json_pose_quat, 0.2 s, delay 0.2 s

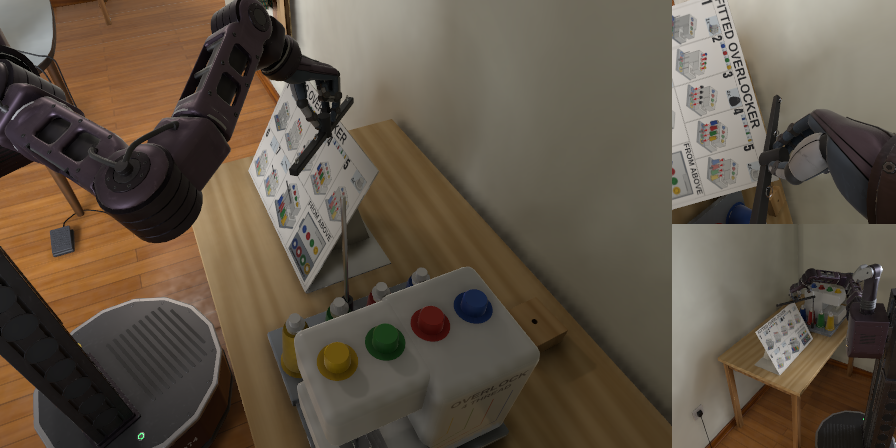R 415 -420 339, 1 -34 -94, 100 3 0, 13, tips 13 25 104, 20 50 106, 5 51 105, -9 36 47, -18 35 43. Base. Camera -54 -887 769, 50 48 -72, 67 -74 -2
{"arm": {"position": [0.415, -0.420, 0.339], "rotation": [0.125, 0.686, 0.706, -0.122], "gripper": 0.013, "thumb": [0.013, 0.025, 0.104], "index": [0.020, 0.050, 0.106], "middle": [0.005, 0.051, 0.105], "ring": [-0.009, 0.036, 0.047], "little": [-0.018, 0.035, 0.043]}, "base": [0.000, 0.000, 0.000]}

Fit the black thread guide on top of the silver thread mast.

{"arm": {"position": [0.377, -0.476, 0.339], "rotation": [0.110, 0.762, 0.624, -0.137], "gripper": 0.000, "thumb": [0.015, 0.045, 0.097], "index": [0.018, 0.038, 0.102], "middle": [0.005, 0.041, 0.100], "ring": [-0.009, 0.035, 0.047]}}
